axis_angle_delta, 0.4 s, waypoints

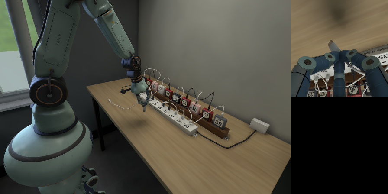R 409 -60 136, 24 -12 -96, 80 59 13, 0, tips 0 -8 147, 7 3 147, -6 3 147. Base. Camera -3 -620 556, 53 70 -48, 81 -59 3

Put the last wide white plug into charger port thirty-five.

position: 7.2 4.8 1.6; rotation: 0.49 -0.59 -0.64 28.9; thumb: 0.0 0.7 -0.4; index: -0.8 -0.3 -0.4; middle: 0.9 -0.4 -0.5
base: 0.0 0.0 0.0
